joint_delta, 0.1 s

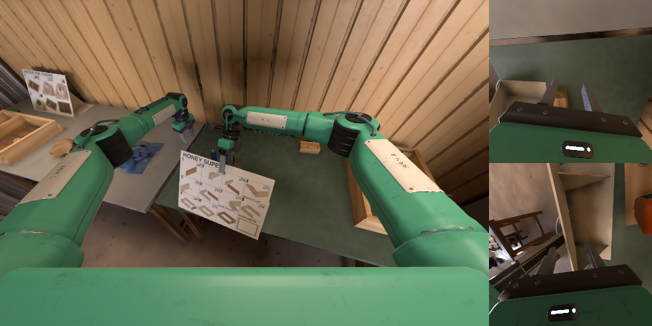R joints 82 8 -95 71 -66 85 -7, 551 77 1054, -47 19 -87, 80 -33 -50, 56. L joints 77 20 -86 35 83 -80 75, 804 299 987, -1 1 -100, 87 -49 -1, 48. Torso joints 793. Base. Head 0 50. Camera 135 1 1579, 64 0 -77, 0 -100 0

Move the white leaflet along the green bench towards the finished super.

R493500497505494490503500
